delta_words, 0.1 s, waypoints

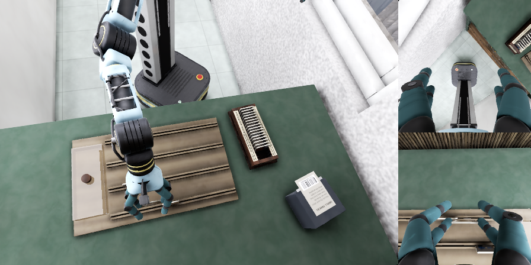R -63 632 56, 13 82 -56, -98 1 -22, 45, tips 19 -31 131, 19 31 131, -19 32 131, -19 -32 132. L 361 423 679, 0 100 0, -54 0 -84, 112, tips 19 66 131, 19 -66 131, -19 -66 131, -19 66 131. Base. Camera 759, 9 92 39, 100 -10 0

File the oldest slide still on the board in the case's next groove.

R right 70 up 6 away 36 tipaway 0t500501500i500500500m500497500r500503500 L right 0 tipaway 0 B500500500
